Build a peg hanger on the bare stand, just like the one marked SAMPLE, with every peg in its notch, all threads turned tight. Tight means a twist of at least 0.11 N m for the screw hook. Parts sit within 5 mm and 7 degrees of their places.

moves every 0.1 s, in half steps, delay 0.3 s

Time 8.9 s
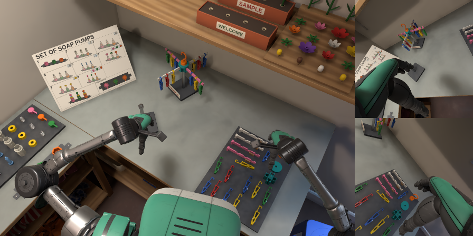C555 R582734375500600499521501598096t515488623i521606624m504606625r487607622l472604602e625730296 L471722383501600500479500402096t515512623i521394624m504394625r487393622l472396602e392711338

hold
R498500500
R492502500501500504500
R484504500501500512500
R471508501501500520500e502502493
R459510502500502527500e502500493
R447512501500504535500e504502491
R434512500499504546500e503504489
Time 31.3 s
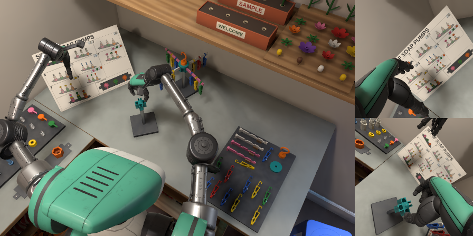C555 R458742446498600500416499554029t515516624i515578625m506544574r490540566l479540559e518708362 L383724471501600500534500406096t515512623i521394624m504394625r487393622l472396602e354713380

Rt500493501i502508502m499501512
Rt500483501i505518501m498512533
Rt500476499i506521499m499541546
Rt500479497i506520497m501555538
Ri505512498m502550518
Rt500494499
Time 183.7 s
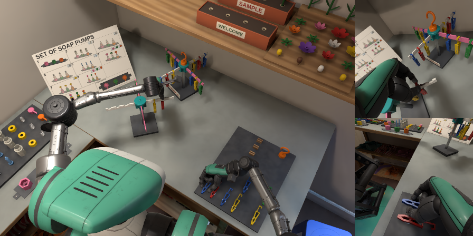C555 R527791364469586459420500560010t515529624i515564626m507543574r490540566l479539560e580737291 L481751453519598504524499403000t516464624i516442625m507455562r490457555l478458550e396707400

hold
hold
Rt499502501i499499501 L499502498501504502500
Rt499504501i500497501 L499504498501506502500
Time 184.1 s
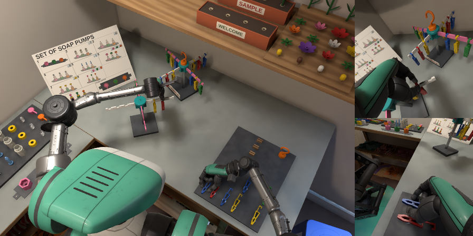C555 R527792364470586459420500560009t516529624i515564625m507544574r490540566l479539560e580737291 L481751452519598504524499403000t516464624i516442625m507455562r490457555l478458550e396707400

Rt499504500i500496500 L499508498
Rt500506500i501493500 L500512500500502500500
Rt499507499i501494500 L501512502
Ri501494500 L499508503
Rt499505498i501496498r500500499
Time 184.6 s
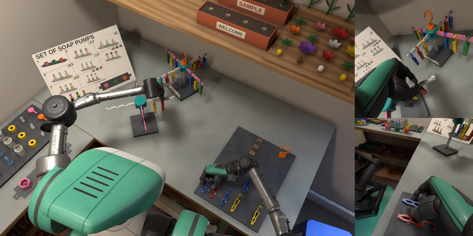C555 R528791364470586459420501560006t516531625i515562626m507543574r490540566l479539560e580736291 L481752451518598504522500402000t516464624i516442625m507455562r490457555l478458550e396707400

Rt499509497i501492497m500500498r500500498l500501498
Rt500513495i502489495m500500497r500500497l501500497
Rt500513496m500500497r500500497l501501497
Rt500513496i502488496m500500497r500500497l501501497 Lt501493498i501508497
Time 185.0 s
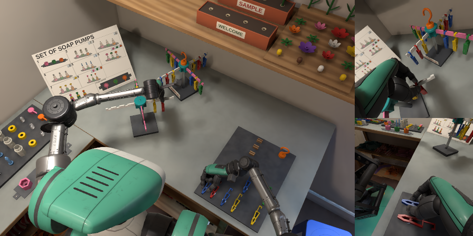C555 R527791364470586459420500560003t516533625i516559626m507543574r490540566l479539560e580736291 L481753452518598504521500402000t516464624i516442625m507455562r490457555l478458550e395708400

Rm500500497r500500497 Lt500498499i500503499
Rm500500497r500500497l500500498 Lt500501500i500499500
Rm500500497r500500497l500500498 Lt500501500i500498500
Lt500501500i500498500
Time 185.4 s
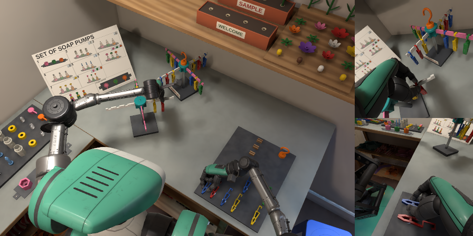C555 R527792364470586459420500560002t516534624i516558625m507544571r490540563l479539557e580737291 L481754452518598504521500402000t516464624i516442625m507455562r490457555l478458550e395708400

R500500500m500500497r500501497l500501498 Lt500502500i500498500
Lt500503500i500497500
Rm500500497l500501498 Lt500503500m500500502r500501502l500501501
Rt500509497i501491497r500501499 Lt499503500i499498500m500501505r500502504l500501503
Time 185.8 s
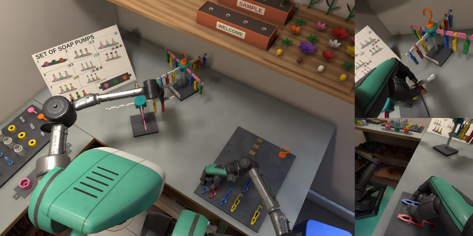C555 R527792364470586459420500560002t516534624i516558626m507544567r490540559l479540554e580737291 L481753452518598504521500402003t516465624i516440625m507455562r490457555l478458550e395708400

Rt499506498i500494498m500501499r499502500 Lm500500507r500504505l501502506
Rm500501501l500500501 L500498500t499502500i499499500m500501504r500502506l500501504
R500496500m500500502r500500502 L500492500m500500502r500501504
R500488500l501499502 L500480500m500500502r500501503l500500502
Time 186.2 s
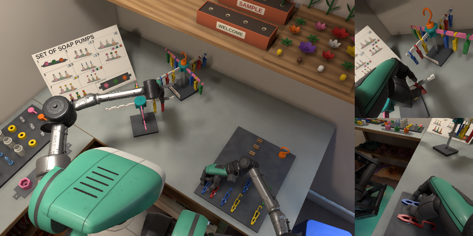C555 R527792364470586459420500560002t516534624i516558626m507544564r490541557l478541551e580737291 L481753452518598504521500402008t516469624i516437625m507456564r490458557l478459552e395708400

R498466501 L499460498r500500502
R497444503503500497500 L499444496500500496500m500500502r500500502
R487424522512496482500 L493436494499496487500m499500502l500500502e484476493
R475416545523492465500 L486442493496492478500m499500502r500500502
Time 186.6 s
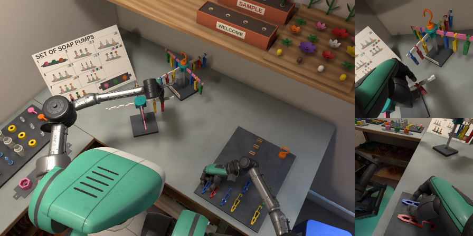C555 R527791364470586459420500560002t515534624i516559626m507544565r490542558l478541553e580736291 L481752452518598504521500402010t515470624i515436625m507456569r490460563l478460556e395708400

R460414572535490447500t501507499i501493498m500500501 L481446495493488471500m500500502
R450418586542488434500t501506499i501494498e489482601 L478452494491486467500m500500502l501501501
R445420595548486427500t501507499i501493498e478472623 L480452493490484465500m500500502
R444424598550484426500t501508498i501492498 L479452491492486462500m500500502
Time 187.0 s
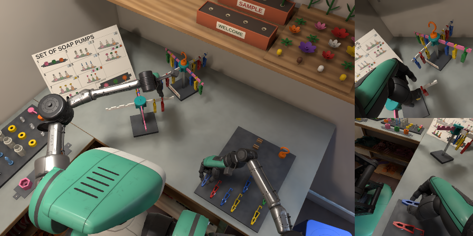C555 R526777369481592466419505558002t515534624i516559626m507544566r490542559l479540553e581733294 L480740451526597504524497403010t515471624i515435625m506456571r490460565l478460558e392704399

R445428595550484426500t501509497i501491497m500500499r500501499l500501499 L479452491492486462500
R445428595550486426500t501510497i502489497m500501498r499501498 L478452489492486464500
R446430597550486426500t501511497i502488496m500500497 L481452490492486464500
R448434596550484426500t501512496m500501498r500501498l500501499 L481454490492486464500
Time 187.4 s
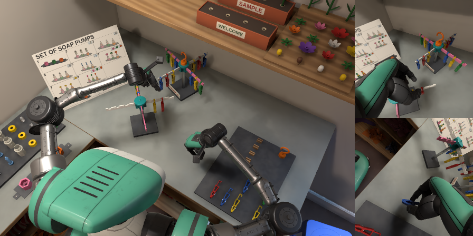C555 R517762389530595497421527555002t516534625i516559626m507544566r490542559l479540553e576729317 L477730450548588502532484407010t515471624i515435625m506456574r490460566l479461559e384705397

R450438597549484424500m500500498 L481454490490486465500e460500481
R453438598551484424500i502488496 L481454490490486465500
R454440600551484424500l500500499 L483454490492486464500
R456444599550484424500 L487462490493486466500
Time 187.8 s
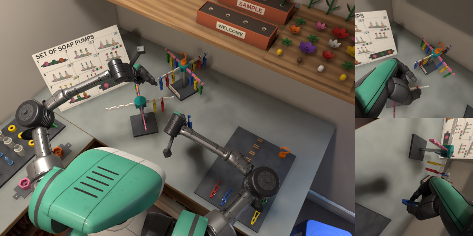C555 R509746410571564530434545560002t516534625i516558626m507545564r490543557l478541552e562719341 L474720448568573503536471411010t515471624i515435625m506456574r490460566l479461559e375707394

R460444600548484427500e422462537 L501476493494490474500
R467448595544484431500e429468528 L516492498496494484500
R477462572533488448500 L522502500497496493500
R487476544521492466500 L518502502
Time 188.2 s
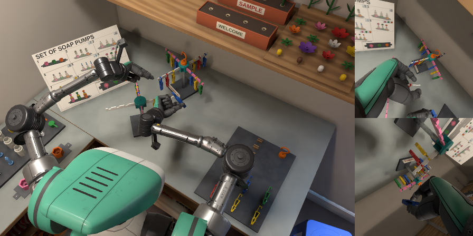C555 R501733428585514550451551570002t516534624i516558626m507545563r490543556l478542551e544709353 L471711446582557507536458416010t515471624i515435625m506456574r490460566l479461559e368707390

R497492519
R500498506t502510497i502490496
R501500502499498498500t501507498i501493497
Rt501506499i500494498m500500502r500499501l501499501
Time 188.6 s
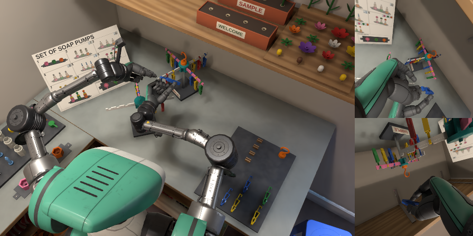C555 R494721446576463554466548581002t516534624i516558626m507545563r490543556l478542551e533704358 L474709446587548509535452419010t515471624i515435625m506456574r490460566l479461559e369708391

Rr500499502l501499502 L502500499
R502500499m500500503 L504502500502502499500
Rr500499502l500500502 L510504503501504497500
L515508505501508497500
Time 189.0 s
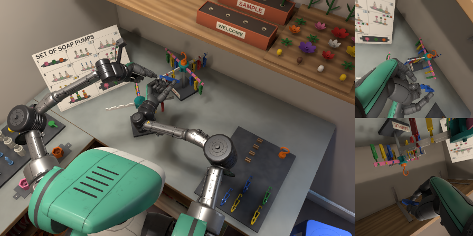C555 R494720447574460555466548581003t516534625i516559625m507545563r490543556l478542551e532704358 L474709446587548509535452419010t515471624i515435625m506456574r490460566l479461559e369708391

L519510505501508497500
L519510505501506497500
L519508503
L513506501
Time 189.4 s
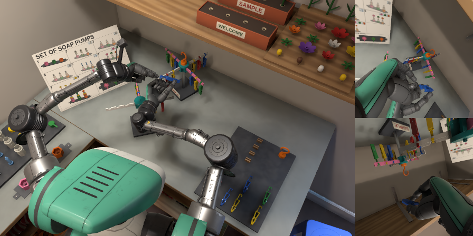C555 R494720447574460555466548581003t516534625i516559626m507545566r490542559l478541553e533704358 L476710447588547507532453418010t515471624i515435625m506456574r490460566l479461559e370709392

L508504499
hold
L502500499
hold
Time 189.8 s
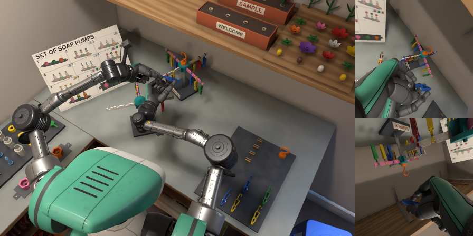C555 R494720447574460555466548581003t516534625i516559626m507545566r490541559l478541554e533704358 L480712447589546505529453417010t515471624i515435625m506456574r490460566l479461559e372710393

hold
Lt500499500i500502500
Lt500496500i500504500
Li500505500
Li500505500
Lt500497500i501505500
Lt500497500i501505500
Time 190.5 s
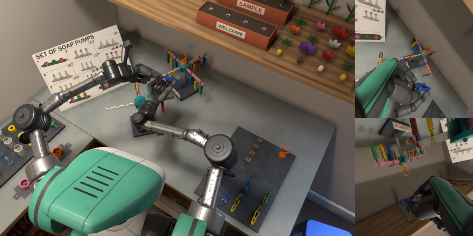C555 R494720447574460555466548581003t516534625i516559626m507545566r490541559l478541554e533704358 L480712447589546505530453417008t515470624i515437625m506456574r490460566l479461559e372710393

Lt500501500i501505500
Lt500498499i500503498
Lt501493498i501507497m500500498r500499498l500500498
Lt501487496i501509496m500500497r500500497
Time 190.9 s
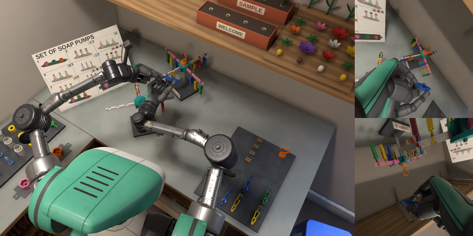C555 R494720447574460555466548581003t516534625i516559626m507545566r490541559l478541554e533704358 L480712447589546505530453417002t515467624i516442626m506456574r490460566l479461559e372710393

Ll501500497
Lm500500497r500500497l501499497
Lt501490497m500500497r500500497
Lm500500497r500500497l500500498
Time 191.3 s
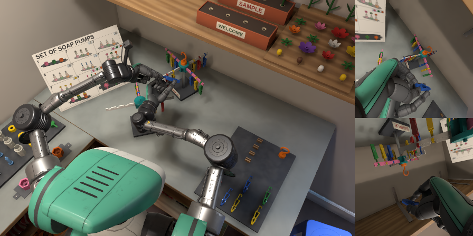C555 R494720447574460555466548581003t516534625i516559626m507545566r490541559l478541554e533704358 L480712447589546505530453417001t515466624i516444625m506456573r490460565l479461558e372710393

Li502510497m500500497r500500497l500500498
Rt500504499i501495499
Rt500501500i500498500 Lm500500497r500499497l500499498
Rt500499500i500501500
Rt500499500 Lm500500497l500499498
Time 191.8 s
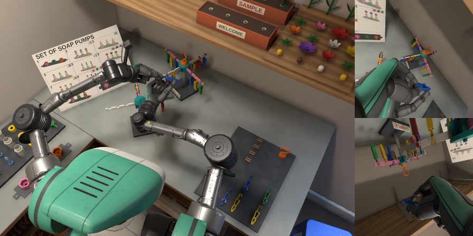C555 R494720447574460555466548581003t516534625i516559626m507545566r490541559l478541554e533704358 L480712447589546505530453417001t515466624i516444625m507456569r490460560l479460554e372710393

Rt500498500i500502500 Lm500500497r499499499
Rt500498500i499503500
Rt500495500i499505500m500500501r500500501l500500501
Rt500497499i500503499m500498504r500500502l501498503 Lm500499499r500499499l500499499
